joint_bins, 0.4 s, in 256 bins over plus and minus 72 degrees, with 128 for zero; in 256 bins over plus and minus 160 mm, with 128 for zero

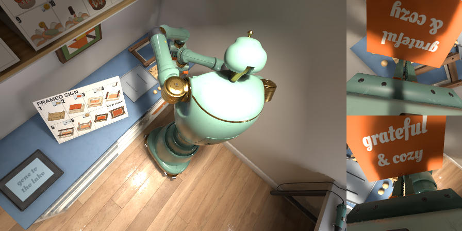R joints 60 -5 -78 84 94 -122 125, 379 92 866, 1 0 -100, -2 -100 0, 6. L joints 97 12 -123 74 121 -70 -104, 526 86 867, -1 0 -100, 2 100 0, 7. Torso joints 348. Base. Camera -342 488 1986, 33 -27 -90, -12 -96 24

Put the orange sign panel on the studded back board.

128 128 128 128 128 128 128 18 128 128 128 128 128 128 128 19 128 127 128 127
